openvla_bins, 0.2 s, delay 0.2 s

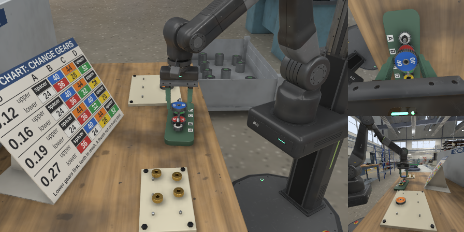R 15 -34 936, 0 86 51, -100 -3 5, 52. Camera 529, 0 -86 -50

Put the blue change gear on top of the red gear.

128 133 131 128 128 128 97
